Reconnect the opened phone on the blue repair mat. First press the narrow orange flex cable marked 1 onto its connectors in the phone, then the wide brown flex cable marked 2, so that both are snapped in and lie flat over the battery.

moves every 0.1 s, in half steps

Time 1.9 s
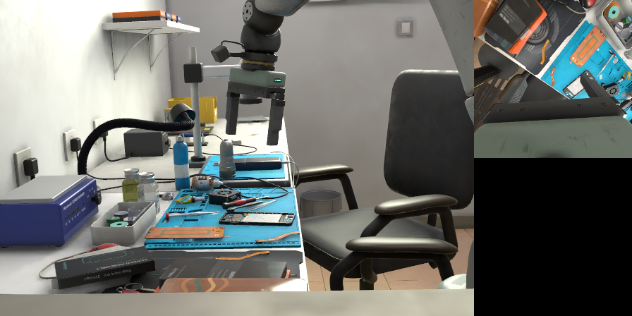C511 R507542524486599499436492577110e567455456

hold
R503504497
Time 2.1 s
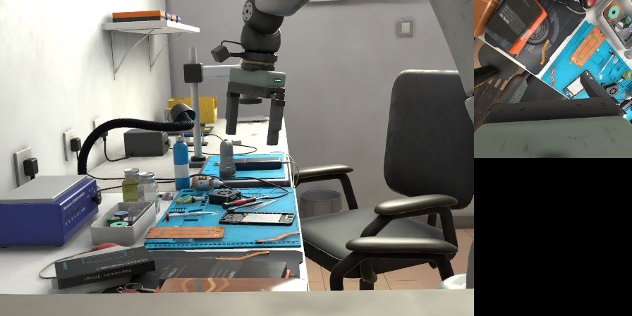C511 R507542524486599499436492577110e567455456

R506512494499502503460
R513524488497506505460
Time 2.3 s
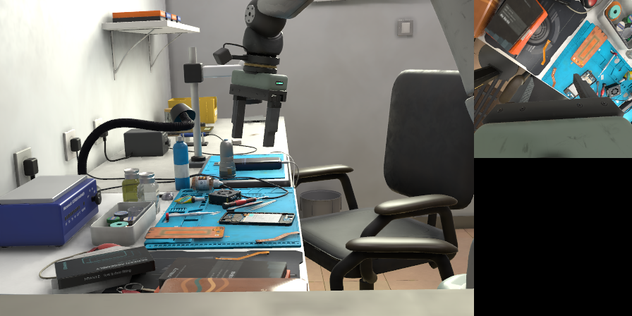C511 R508544523485599498437492577070e567455456

R519538481496510508464
R522554470493516513500
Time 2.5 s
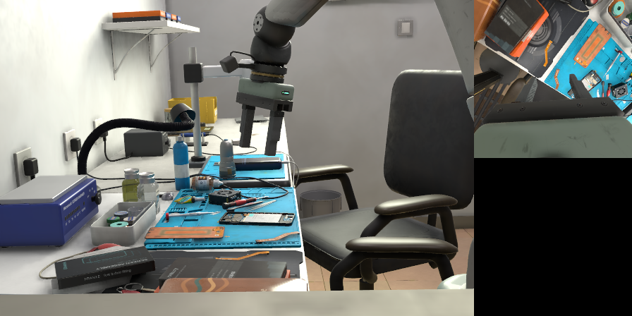C511 R510549521481598497441491580050e569454455

R522570462491524518500
R515580460488532523500
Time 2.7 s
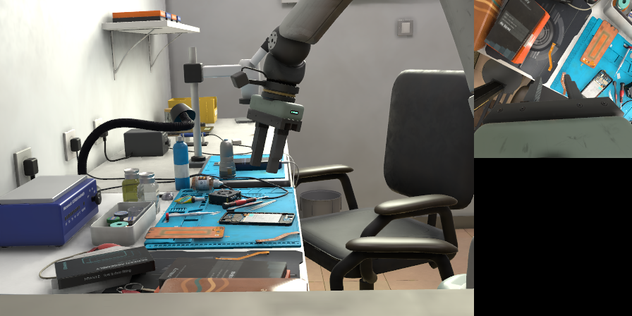C511 R513558516474596496451490587045e571454455

R503584461484538528500
R488580468482540531500
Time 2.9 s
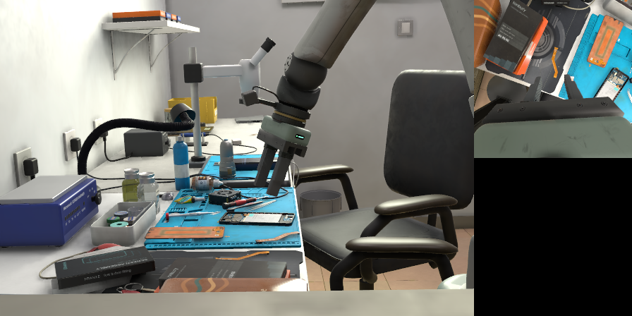C511 R512567512462592494466492594045e572454456

R476570478482540531500
R469558489486536528500
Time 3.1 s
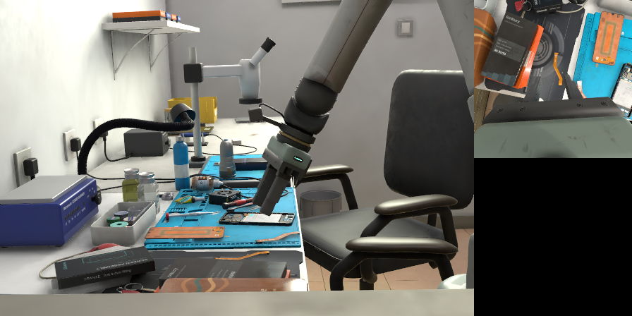C511 R509575510451587495481495598045e573456461

R466546498488532523500
R471534503491524518500e516524550
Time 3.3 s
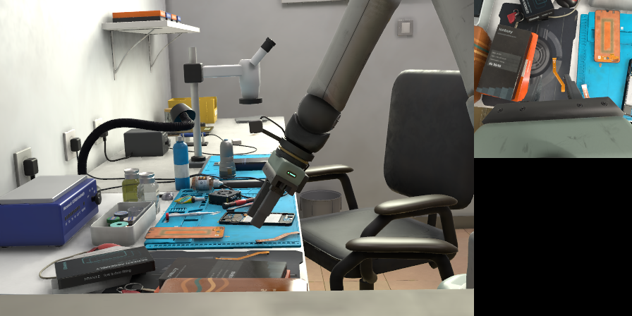C511 R506578510446584497490498599045e574459467

R480528502495514510500e513522542
R486520502497506505500e506516525
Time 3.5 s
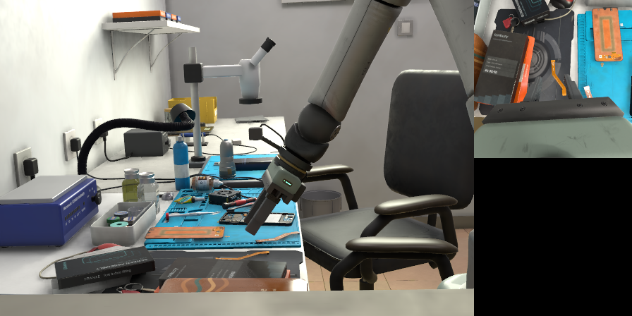C511 R504582510442581498496500600045e575461472

R489512499
R496506501
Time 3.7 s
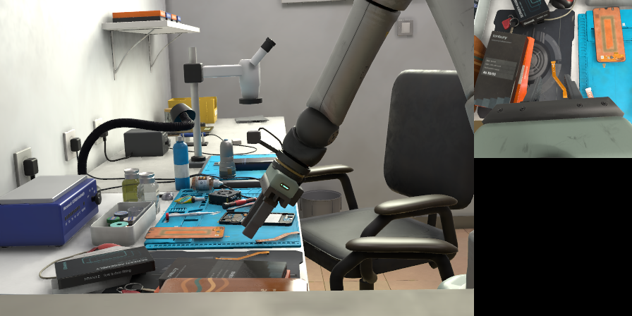C511 R503583510442581498497500600045e575462473

hold
hold
R500500500
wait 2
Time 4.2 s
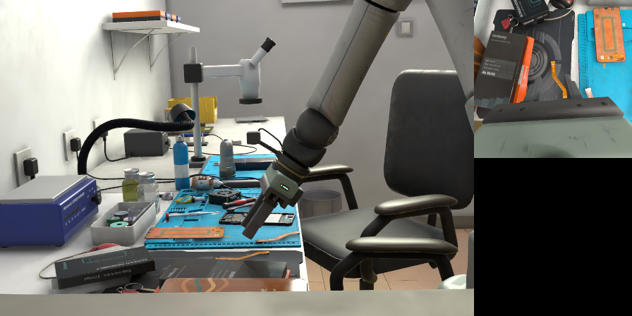C511 R503584510442581498497500600045e575463474

R494508500500500500473
R485518500
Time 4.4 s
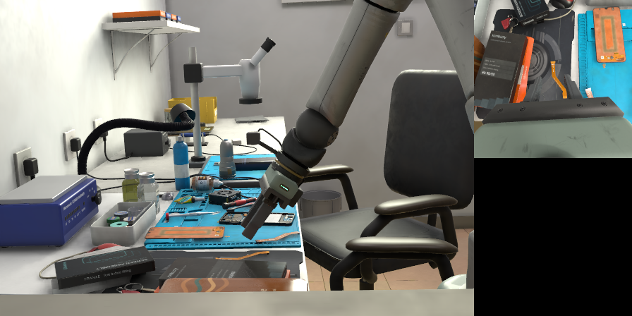C511 R503584510442581498497500600045e575463474

R473530500
R466538500
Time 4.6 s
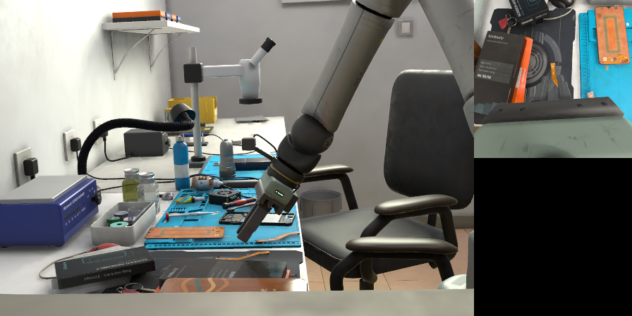C511 R500587510441581498497500600018e573466477

R473538500
R485530498
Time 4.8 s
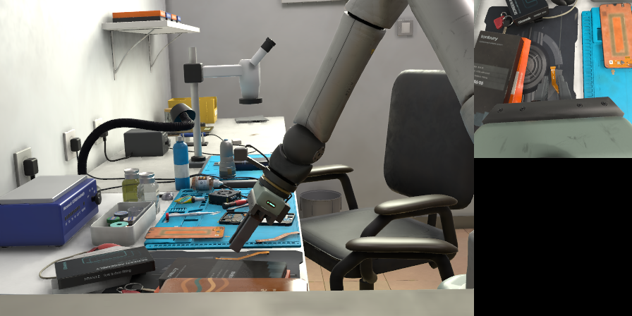C511 R496592510442581498496500600018e572469481

R494522500
R496516499
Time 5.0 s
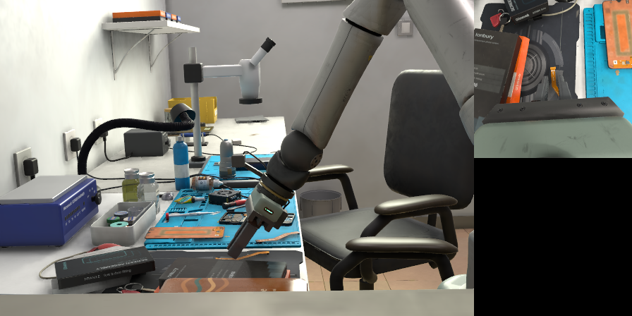C511 R495594510442581498497500600018e571471484

R498510501
R501506502
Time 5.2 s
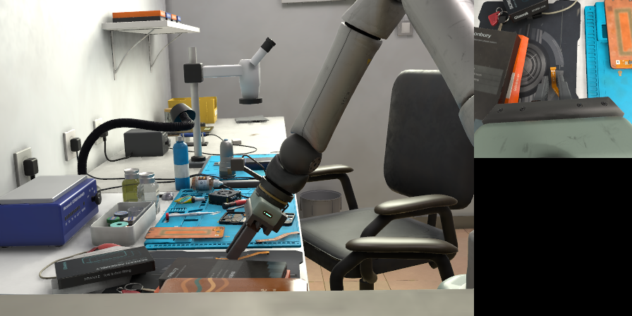C511 R495596510442581498497500600018e572472485

hold
hold
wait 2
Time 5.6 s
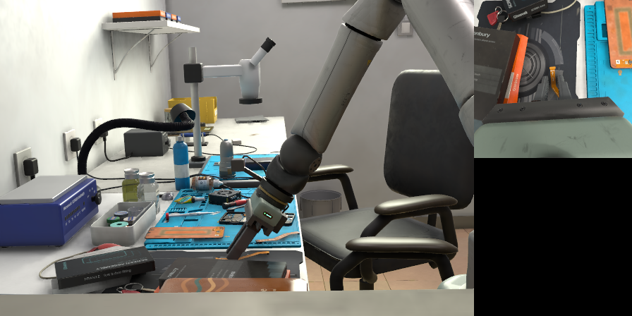C511 R495596510441581498497500600018e572472485

R500500500500500500489
hold
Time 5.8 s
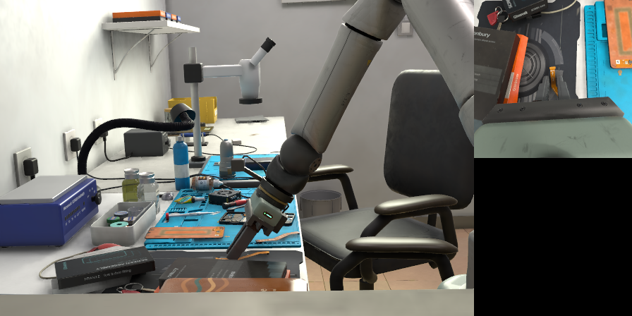C511 R495596510441581498497500600009e572472485

hold
hold
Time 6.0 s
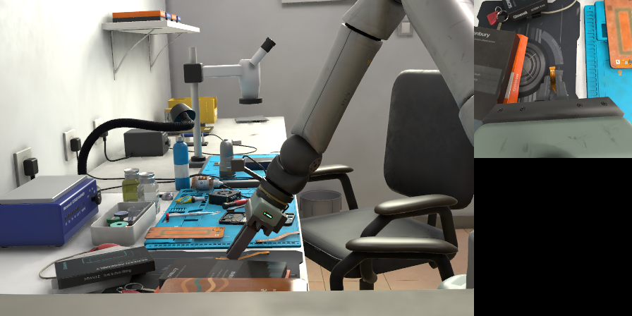C511 R495596510441581498497500600010e572472485

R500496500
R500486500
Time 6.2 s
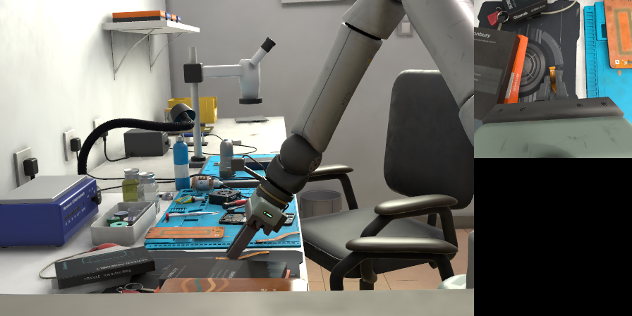C511 R495596510441581498497500600010e572472485

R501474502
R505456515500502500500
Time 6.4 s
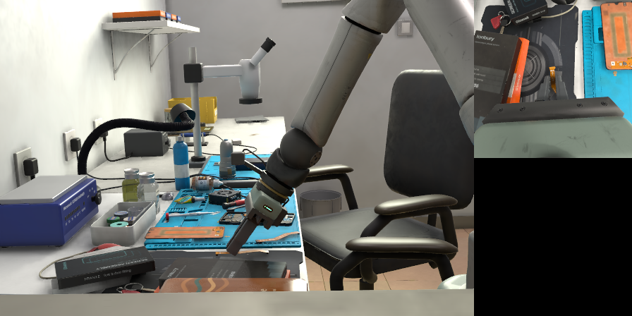C511 R495592511441581498497500600010e571470482

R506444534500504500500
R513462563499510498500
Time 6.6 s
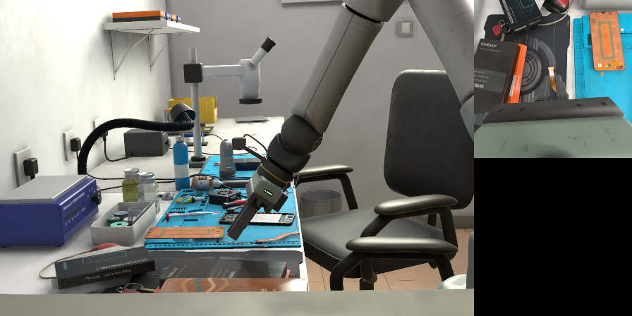C511 R496585516442581500499500600010e570467478

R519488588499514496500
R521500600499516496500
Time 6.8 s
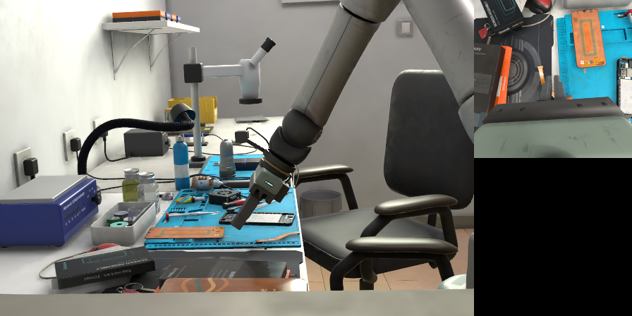C511 R499585526443582502505501600004e569467478

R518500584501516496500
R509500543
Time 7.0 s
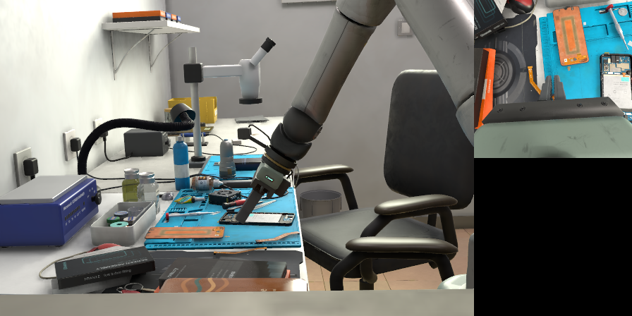C511 R500585534444583505510500599004e567469480

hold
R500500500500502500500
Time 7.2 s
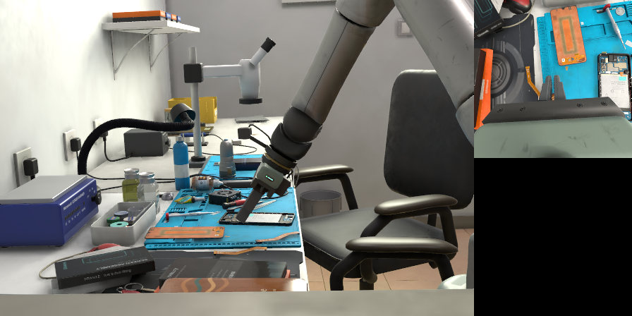C511 R500585535444583506510500599004e567470480

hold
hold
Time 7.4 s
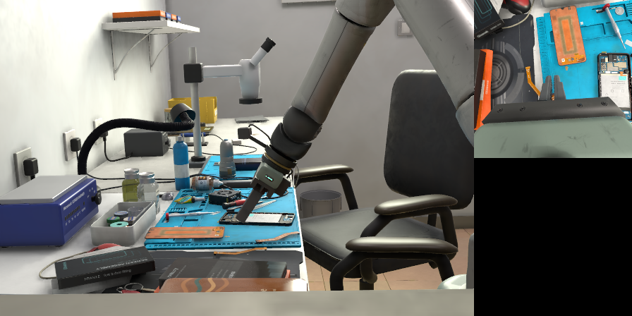C511 R500585535445583506511500599004e566470480

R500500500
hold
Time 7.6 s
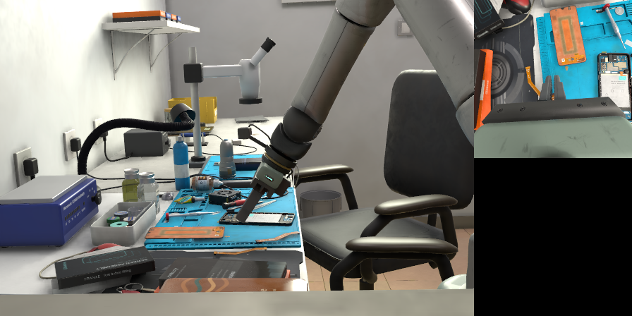C511 R500585535445583506511500599004e567470480

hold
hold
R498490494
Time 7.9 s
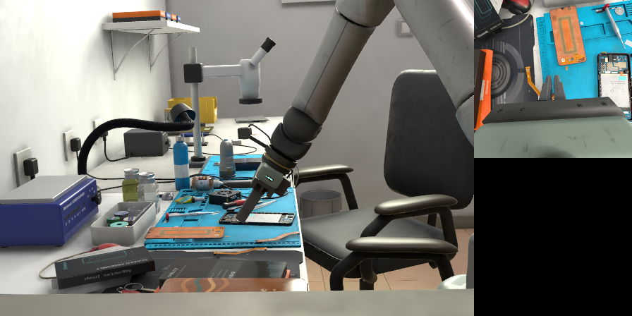C511 R500585535445583506511500599004e567470480

R495478485500498500500
R487480458501494502500
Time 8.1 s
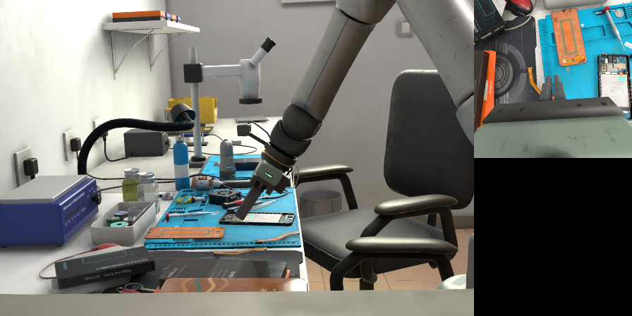C511 R500583533444583506511500599004e567468478

R480492435501490504521
R481516433501490504500
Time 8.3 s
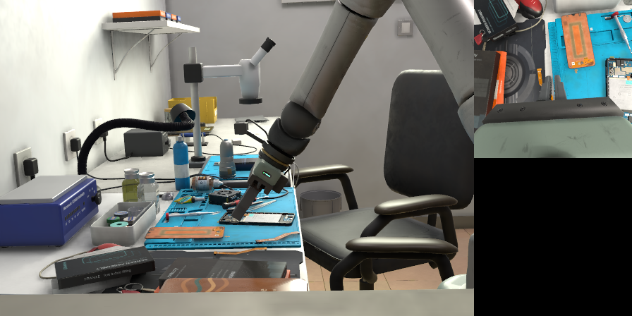C511 R498582526443582504507500600021e568466476

R484538448499490504500
R491542471499494504500
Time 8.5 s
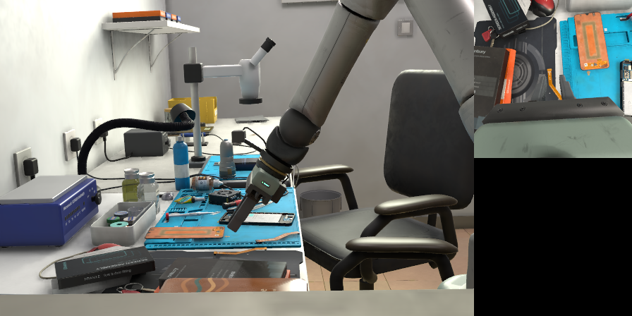C511 R496586520442581502503500600025e568467478

R497534490
R499522498
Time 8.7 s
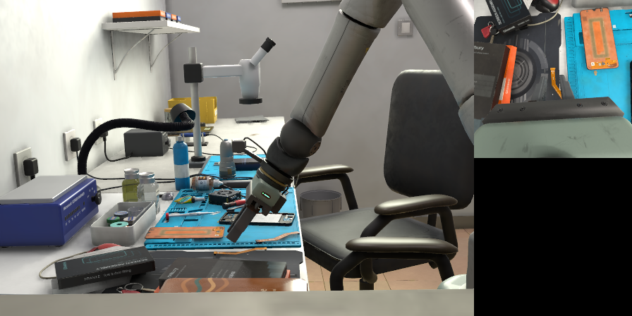C511 R496589519441581502503500600025e569469481

R500514500
hold
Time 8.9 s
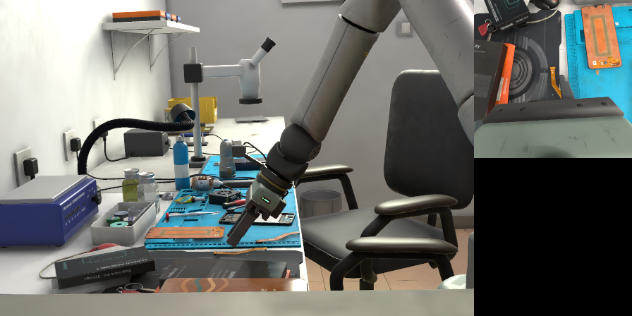C511 R495591519441581502503500600025e569470482

R500502500
hold
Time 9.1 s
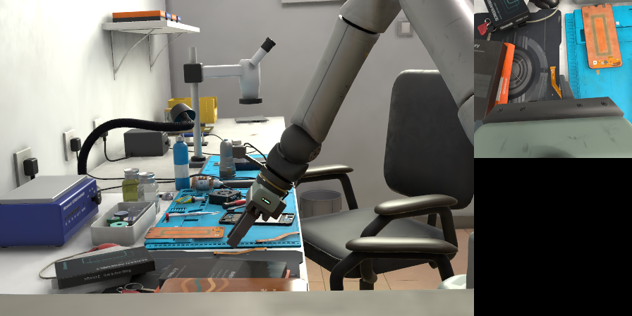C511 R495591519441581501502500600025e569470482

hold
hold
R496508501500500500493
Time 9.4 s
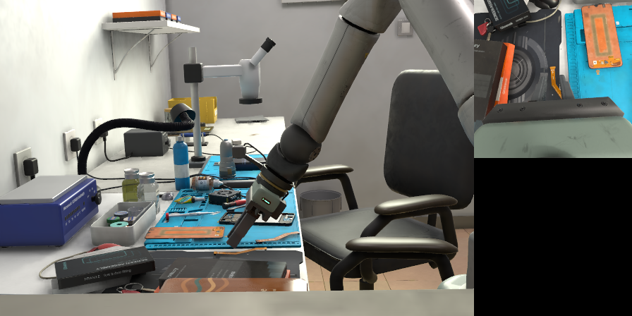C511 R495591519441581501503500600025e569470482

R492514500
R492518500
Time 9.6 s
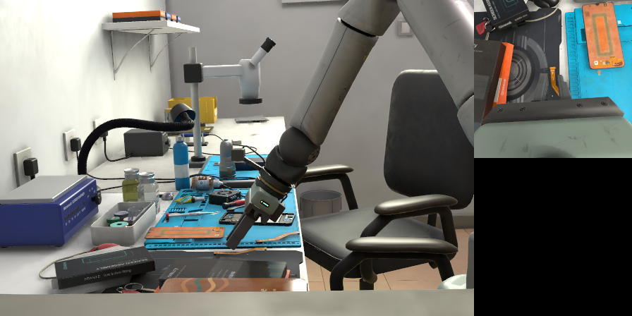C511 R495593519441581501503500600018e569472484

R496516499
R500512500
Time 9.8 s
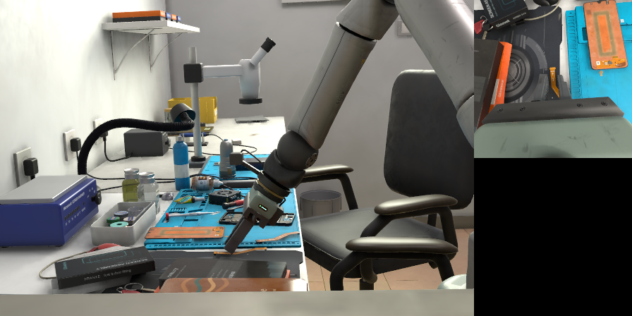C511 R494595519441581501502500600018e569473485

R500508500
hold
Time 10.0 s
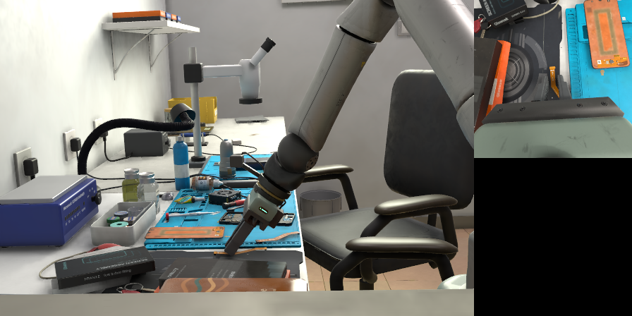C511 R494596519441581501503500600018e569474486

hold
R500500500500500500489
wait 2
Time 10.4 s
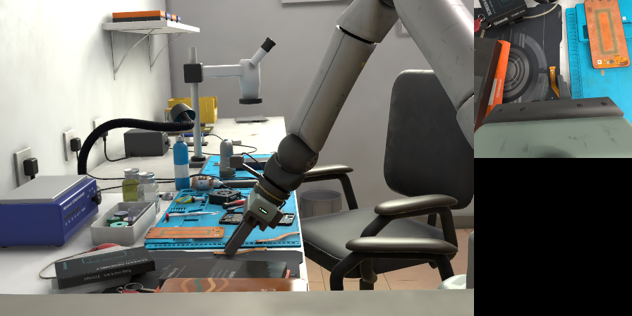C511 R494596519441581501503500600018e569474486

hold
hold
